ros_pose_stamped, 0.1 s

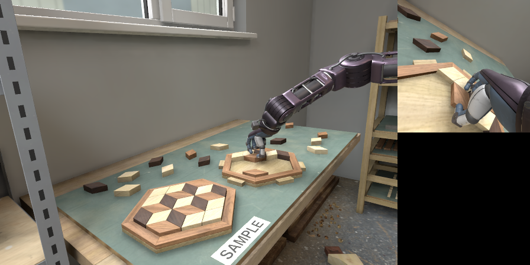R 634 7 37, 5 6 -100, 83 -56 0, 21, tips 14 15 91, 14 61 92, 5 38 53, -8 35 47, -18 35 43. Base. Camera 274 788 359, 58 -77 -26, -80 -59 -5
pose: {position: {x: 0.6338, y: 0.0070, z: 0.0370}, orientation: {x: -0.882, y: -0.471, z: -0.035, w: 0.017}}
gripper: {position: 0.0213}
thumb: {thumb_x: 0.0139, thumb_y: 0.0154, thumb_z: 0.0914}
index: {index_x: 0.0139, index_y: 0.0606, index_z: 0.0920}
middle: {middle_x: 0.0052, middle_y: 0.0378, middle_z: 0.0530}
ring: {ring_x: -0.0080, ring_y: 0.0355, ring_z: 0.0470}
little: {little_x: -0.0184, little_y: 0.0349, little_z: 0.0430}
base: {forward: 0.0000, left: 0.0000, turn_left: 0.000}

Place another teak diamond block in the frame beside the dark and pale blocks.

pose: {position: {x: 0.6341, y: 0.0069, z: 0.0441}, orientation: {x: -0.882, y: -0.470, z: -0.034, w: 0.018}}
gripper: {position: 0.0283}
thumb: {thumb_x: 0.0126, thumb_y: 0.0107, thumb_z: 0.0914}
index: {index_x: 0.0129, index_y: 0.0656, index_z: 0.0919}
ring: {ring_x: -0.0081, ring_y: 0.0347, ring_z: 0.0475}
little: {little_x: -0.0182, little_y: 0.0349, little_z: 0.0430}
